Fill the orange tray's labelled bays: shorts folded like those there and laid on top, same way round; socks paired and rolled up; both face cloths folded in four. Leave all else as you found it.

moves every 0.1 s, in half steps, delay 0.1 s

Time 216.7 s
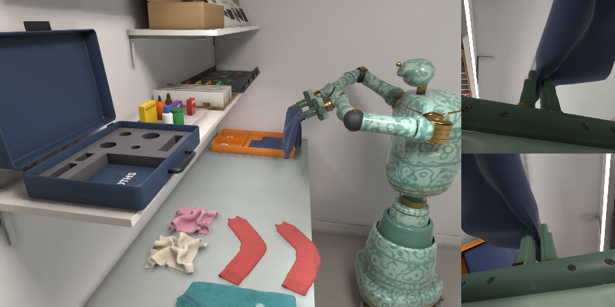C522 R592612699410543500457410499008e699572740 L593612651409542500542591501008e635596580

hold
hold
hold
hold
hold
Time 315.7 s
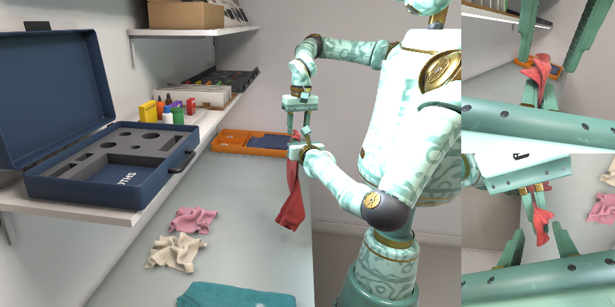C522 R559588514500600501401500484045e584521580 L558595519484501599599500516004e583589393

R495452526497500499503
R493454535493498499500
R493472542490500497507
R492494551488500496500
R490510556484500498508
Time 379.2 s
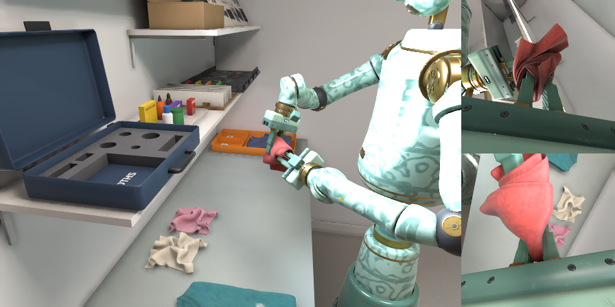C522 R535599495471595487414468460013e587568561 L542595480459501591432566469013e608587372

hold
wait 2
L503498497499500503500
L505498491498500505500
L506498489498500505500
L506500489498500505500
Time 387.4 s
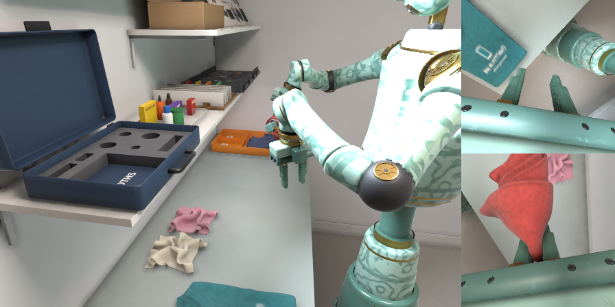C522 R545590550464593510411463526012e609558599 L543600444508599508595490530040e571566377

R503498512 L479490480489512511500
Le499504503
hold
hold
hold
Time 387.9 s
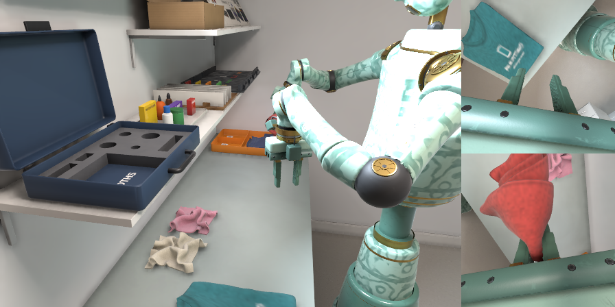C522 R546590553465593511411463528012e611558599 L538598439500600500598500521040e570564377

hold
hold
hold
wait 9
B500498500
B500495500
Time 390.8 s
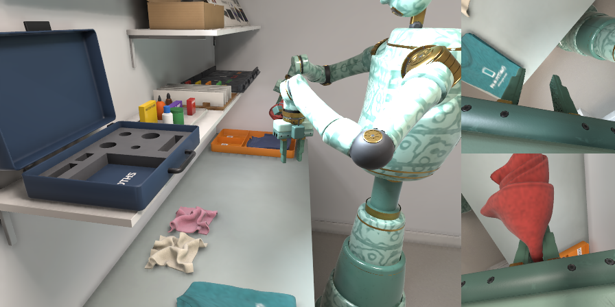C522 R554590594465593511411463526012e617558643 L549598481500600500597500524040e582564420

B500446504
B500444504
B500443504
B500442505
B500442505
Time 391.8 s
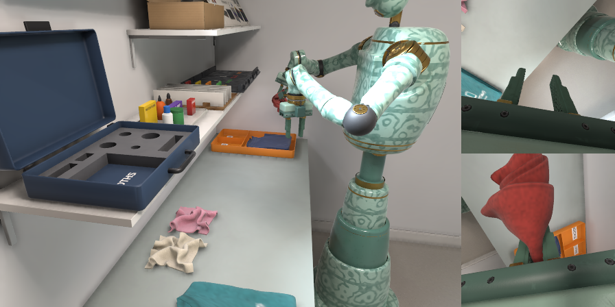C522 R563590654464593509410463523012e626558707 L563598541500600500596500527040e598564483

B500444505
B500446505
B500448504
B500450503
B500452504
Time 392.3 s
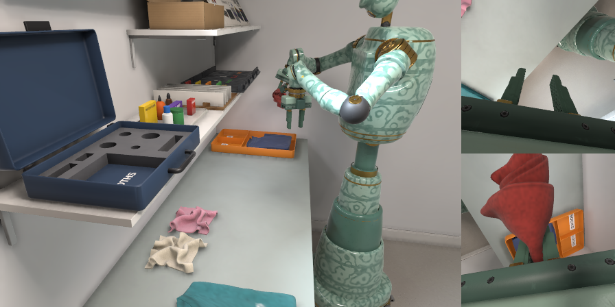C522 R567590679464593509410463522012e628558730 L568598565500600500596500528040e603564506

B500454504
B500457503
B500459503
B499462503
B499466503
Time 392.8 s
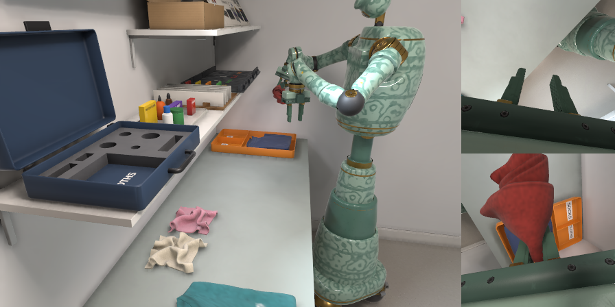C522 R569590703464593508409463520012e630558757 L572598590500600500595500530040e609564533

B500469502
B500472502
B500476502
B500480501
B500484501
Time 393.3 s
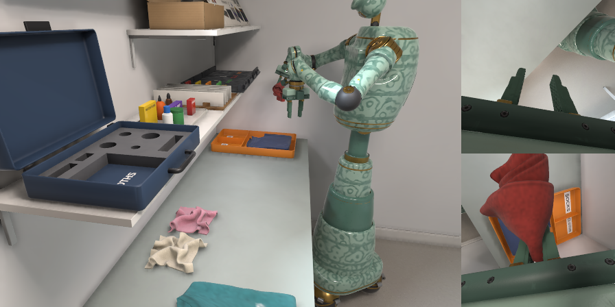C522 R571590718464593508409463520012e631558771 L575598604500600499595500530040e612564546

B500488501
B500491501
L499500498
hold
hold
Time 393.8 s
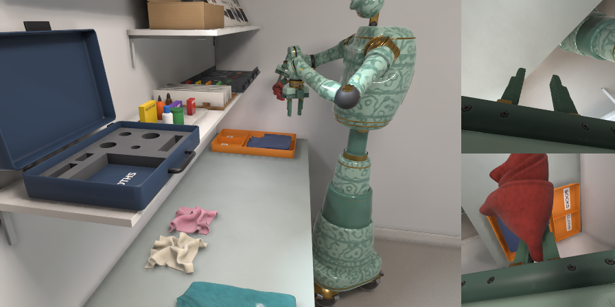C522 R572590722464593508409463519012e631558775 L575598609500600499595500531040e612564550

hold
hold
hold
hold
R502500499
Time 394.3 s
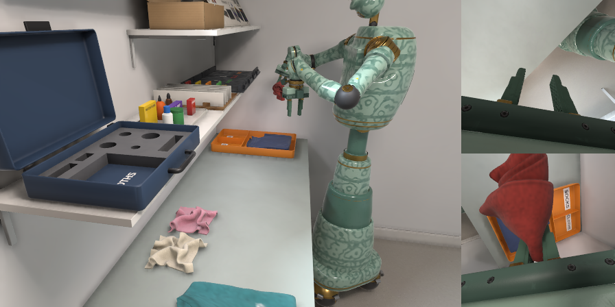C522 R572590722464593508409463519012e631558775 L575598609500600500595500531040e612564550

R502506499e499500502 L502506499e496492493
R500514500e497502505 L502516499e494490487
R500524500e496508507 L500524500e492496488
R500532500e496516507 L500530500e493506490
R500538500e497526505 L500538500e493516490
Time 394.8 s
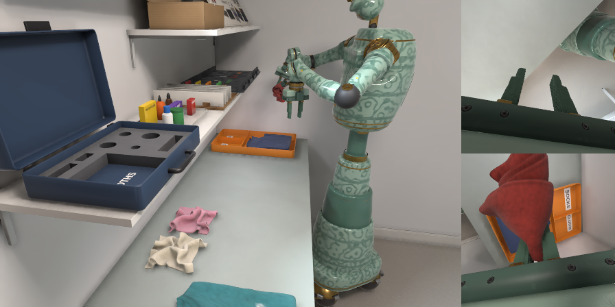C522 R572594722464593508409463519012e631560776 L575602609500600499595500531040e611564547

R502544499e497534505 L500546500e495524491
R502552499e499538504 L500552500e496530493
R500552500e499538504 L502552499e496532495
R500546500e497538503 L502546499e496532495
R502544499e497538503 L500544500e496534495
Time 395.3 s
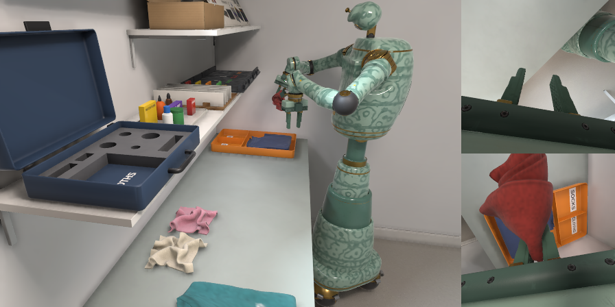C522 R571608722464593508409463519012e630570777 L575616609500600499595500530040e610572546

R502544499e497538503 L500542500e495534497
R500540500e497536503 L502540499e495534497
R501540502e497536503 L500540500e495534497
R501540502e497536503 L500540500e495534497
R500542500e495538504 L502542499e495534497
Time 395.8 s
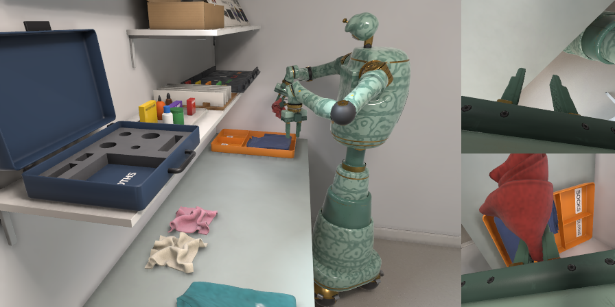C522 R571618722464593508409463519012e630578778 L575626609500600500595500531040e609579545

R500540500e494538502 L502540499e495534497
R502542499499500498500e495538504 L500542500e495536497
R502542499e495538504 L500542500e493536498
R502542499e495540504 L500542500499500498500e493538498
R500540500e495538504 L502540499e493536498
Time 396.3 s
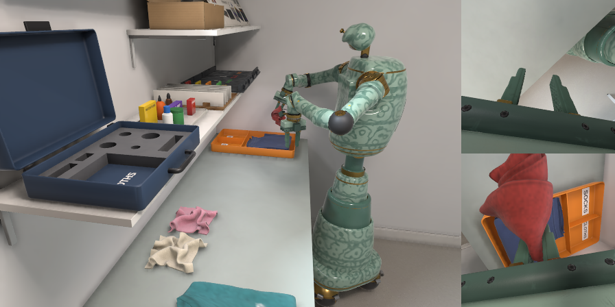C522 R571631722464593508409464519012e628590779 L575639609500600500595500531040e607591544

R500542500e495538504 L502542499e495536497
R500540500e495536504 L500540500e495534497
R502536499e493534504 L500536500e495532497
R502538499e493536504 L502538499e494534495
R500540500e493538504 L502540499e494536495
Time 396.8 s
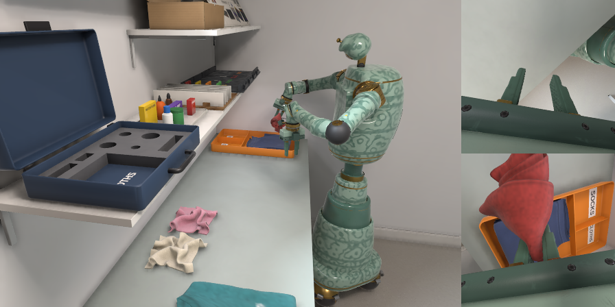C522 R571642722464593508409464519012e627600780 L575650609501600499595499530040e606600543

R500538500e493536504 L500538500e493536496
R501540502e493536504 L501540502e493536496
R502540501e493538504 L501540502e493536496
R502540499e491538505 L500540500e493536496
R500542500e491538505 L502542499e494538495
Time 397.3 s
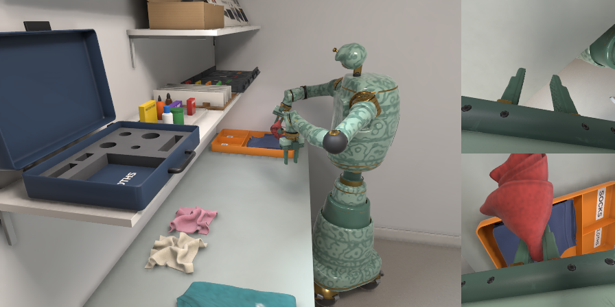C522 R572653722464593508409464519012e625610781 L575661609501600499595499531040e604610542

R500542500e491536505 L502540499e494536495
R502536499e491532505 L500536500e493532496
R502526499e489526505 L500528500e492528494
R502516499e489518505 L502518499e493520496
R500508500e493508504 L502508499501500502500e495508497
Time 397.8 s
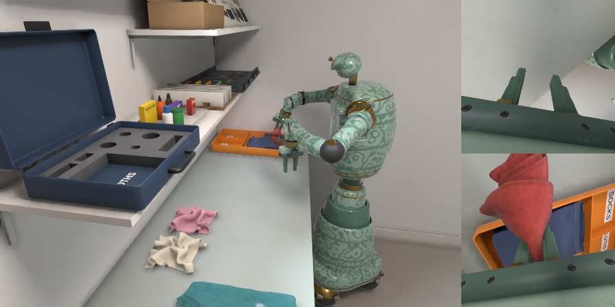C522 R571662722464593508409464519012e623617783 L575670609501600500595499530040e602617542

hold
R502500499
hold
hold
hold
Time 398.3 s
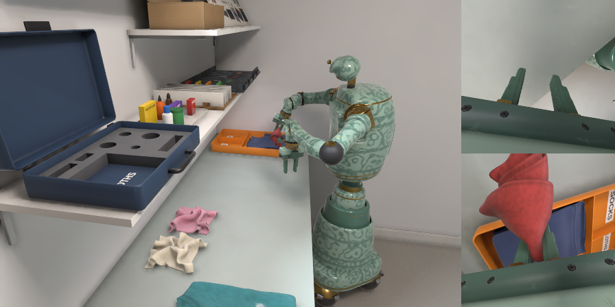C522 R571663722464593508409464519012e622618783 L575671609500600500595500530040e601618541

R502500499501500502500 E499499
E493484
E482456
E470424
E462403
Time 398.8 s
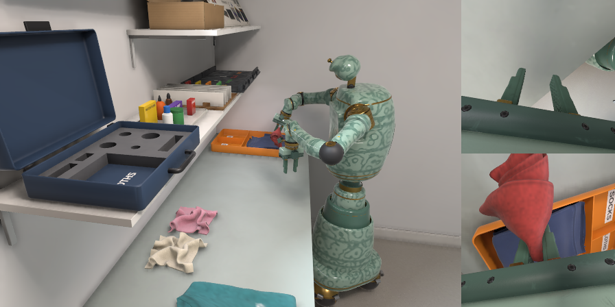C522 R572663722464593508409463519012e622618783 L575671609500600500595500530040e601618541

E461403
E469424
hold
hold
hold
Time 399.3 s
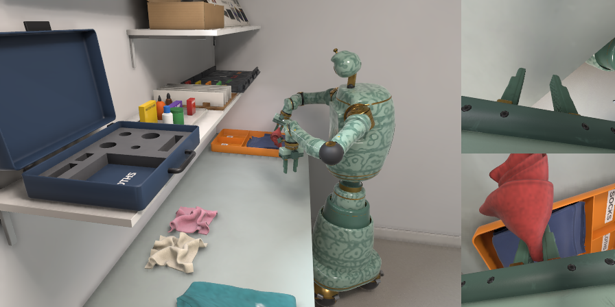C522 R572663722464593508409463519012e622618783 L575671609500600500595500530040e601618541

hold
hold
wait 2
R480500518
R459500534501500502500
R451500540499500503500
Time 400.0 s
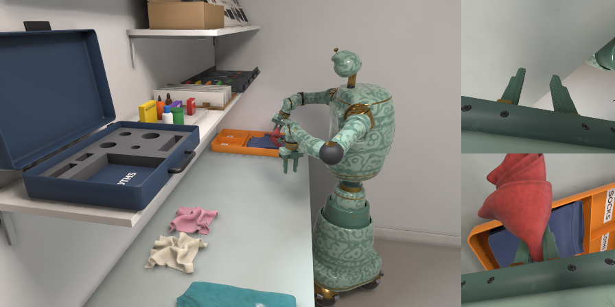C522 R567663725464593508409463519012e623619784 L575671609500600500595500530040e601618541

R451500540500502504500
R453500539500502504500
R453502539500500504500
R453500539500500504500
R453500539
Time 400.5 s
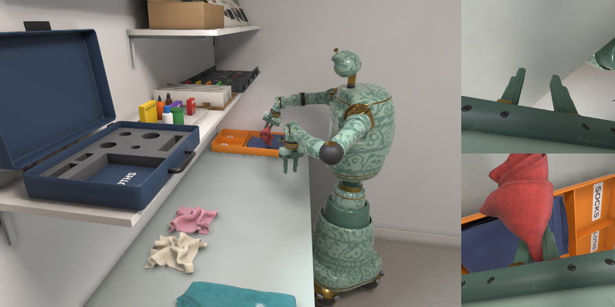C522 R554663736461592508410460519012e625619785 L575671609500600500595500530040e601618541

R453500539500502504500
R452500537
R452500537502500504500
R453500539500500504500
R451500540500500504500
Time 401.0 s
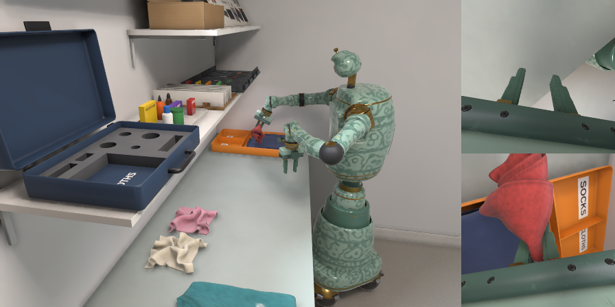C522 R542664747459591509411459519012e623620783 L575671609500600500595500530040e601618541

R453500539500500504500
R452500537501502506500
R449500537
R447502533501500506500
R446502531501500506500
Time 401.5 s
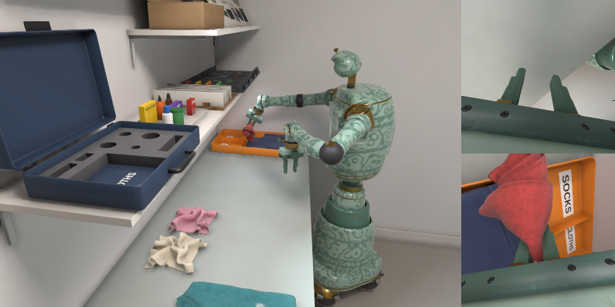C522 R530664757457590509412456520012e620621781 L575671609500600500595500530040e601618541

R447504529501500506500
R445502530501500506500
R445502530501502506500
R445502530502502508500
R448508526
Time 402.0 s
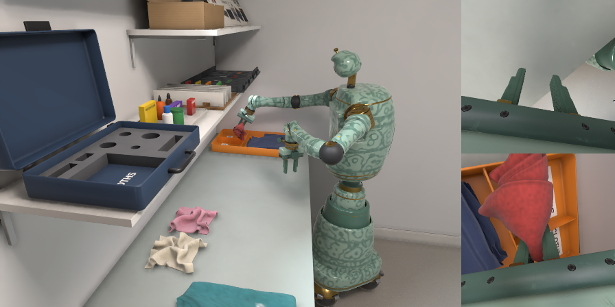C522 R515666765454588510414453519012e613622775 L575671609500600500595500530040e601618541

R451518522503500505500
R454530516
R461540512
R480548504
R496552500
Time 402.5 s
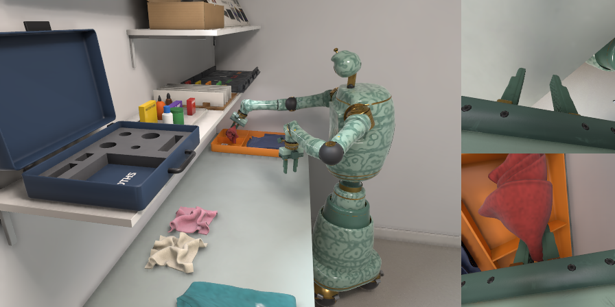C522 R504674770452587511415451519012e603623763 L575671609500600500595500530040e601618541

R502534499
hold
hold
R502498499
hold
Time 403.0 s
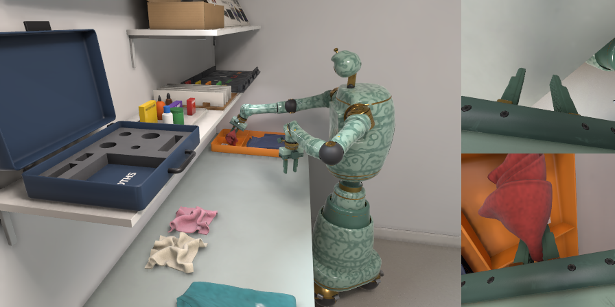C522 R504680770451587511415450518012e603625761 L575671609500600500595500530040e601618541

hold
hold
hold
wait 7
R502500499
R504504500
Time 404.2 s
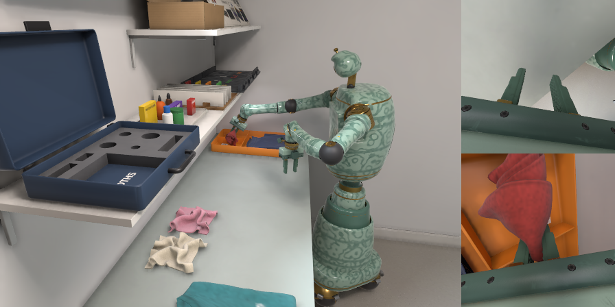C522 R504680770451587511415450519012e603625761 L575671609500600500595500530040e601618541

R504508500498500501500
R506510499
R506508499
R506508499
R508508498
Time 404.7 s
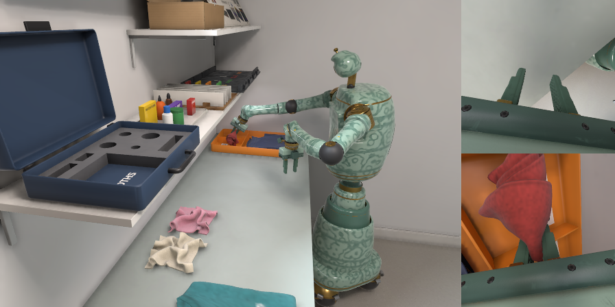C522 R505682770451587510415450519012e604627762 L575671609500600500595500530040e601618541

R508510498
R508508498
R508506498499500498500
R509508500
R509508500499500498500
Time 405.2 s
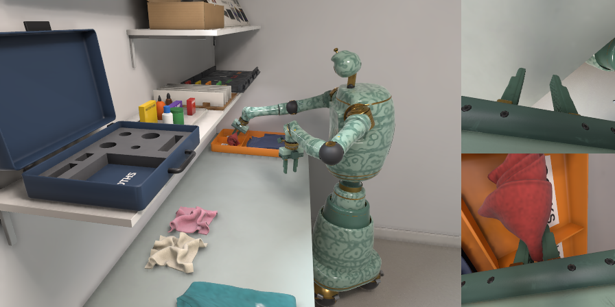C522 R507685769452587510415451519012e606628763 L575671609500600500595500530040e601618541

R509508500
R509508500499502498500
R508508498
R508506498499500498500
R508506498
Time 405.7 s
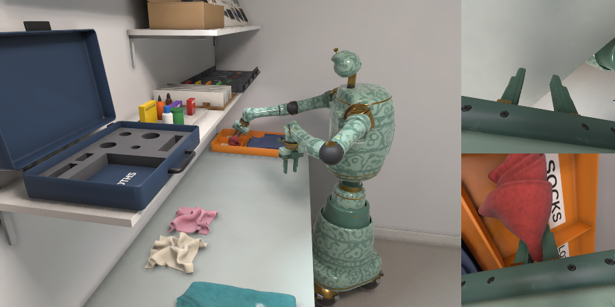C522 R509688769453588510414452520012e607630764 L575671609500600500595500530040e601618541

R509508500499500498500
R511508499501500497500
R510508497500500496500
R510508497
R508508498498500496500
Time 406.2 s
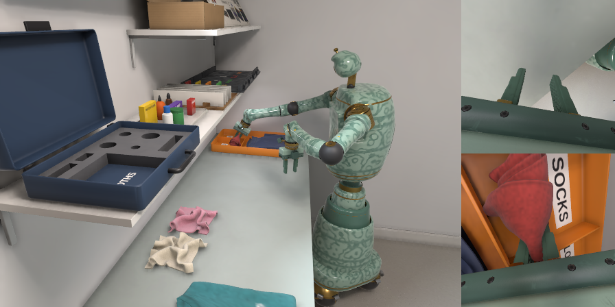C522 R511690769456589509413455519012e608630764 L575671609500600500595500530040e601618541

R509508500498500496500
R509506500500500496500
R508504498
hold
hold
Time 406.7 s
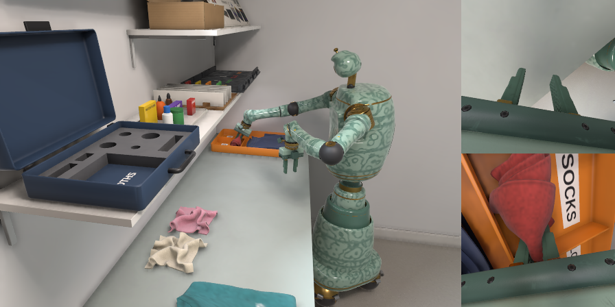C522 R513692768459591509412458519012e608631764 L575671609500600500595500530040e601618541

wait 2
R498502501500500500512
R497504504500500500525
R497502504
R497496504500500500514
R497494504
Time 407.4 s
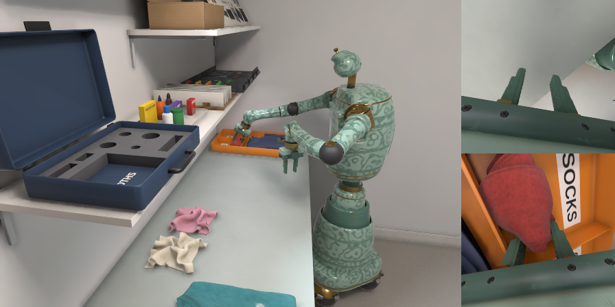C522 R513693769459591509411458519037e607631763 L575671609500600500595500530040e601618541

R498492505500500500507
R501486506
R507480508
R511474508
R513472507e513486525
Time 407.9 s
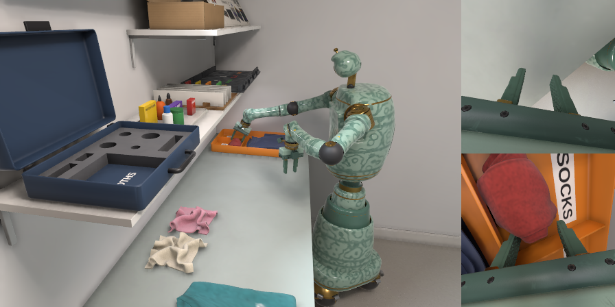C522 R513690770459591509411458520058e607630764 L575671609500600500595500530040e601618541

R513470507
R514468504
R513468500
R513470500
R513470500
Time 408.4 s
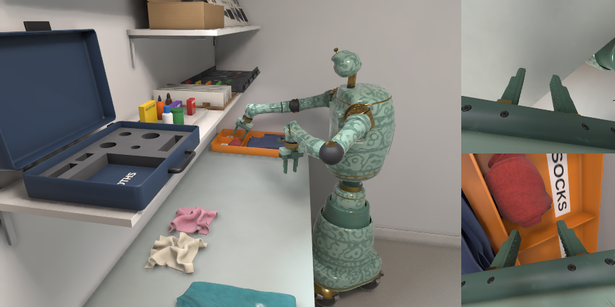C522 R516681771459591509412458520058e612626771 L575671609500600500595500530040e601618541

R513470500
R512470498
R512470498
R513468500
R513470500
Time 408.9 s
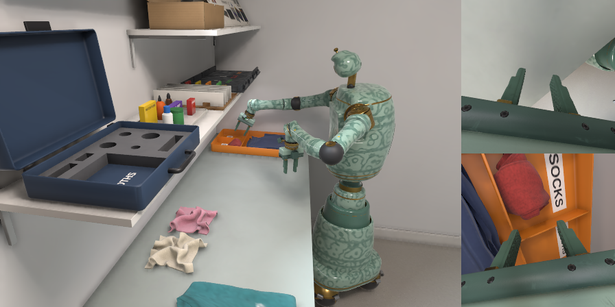C522 R519673771459591509412458520058e615623776 L575671609500600500595500530040e601618541

R508482498
hold
hold
hold
R514492472501494506497 L478504519501508511500
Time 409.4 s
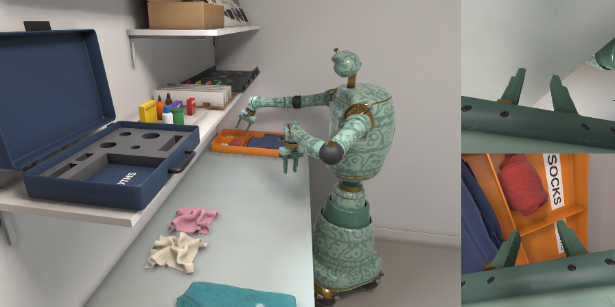C522 R521670771459591509412458520058e615623776 L575671609500600500595500530040e601618541

R526484443501488515492 L454508536501516522500
R533482430501486518500 L445510546501520527500
R532482428502484517495 L443508547501522527500
R531482427502484517500 L443508547502522529500
R529484427501484515500 L442508545504520528497
